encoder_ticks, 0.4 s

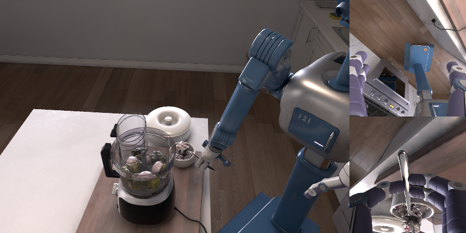R joints 143 -14 130 -27 -16 25, 407 -265 88, -1 -31 -95, 99 14 -6, 3, tips 0 -12 130, 12 8 130, -12 8 131. L joints 162 0 71 0 -90 90, 547 223 471, 0 0 -100, 0 -100 0, 126, tips 0 75 145, 12 -74 147, -12 -74 147. Torso joints 837. Camera 1008 227 988, -51 -57 -65, -75 66 1
3674,1892,3528,1745,1868,2338,3,0,-12,130,12,8,130,-12,8,131,3890,2047,2859,2049,1027,3072,126,0,75,145,12,-74,147,-12,-74,147,837

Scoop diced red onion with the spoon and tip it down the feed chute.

3698,1895,3524,1788,1842,2293,0,0,-8,127,12,6,129,-12,6,130,3890,2047,2859,2049,1028,3072,126,0,75,145,12,-74,147,-12,-74,147,837
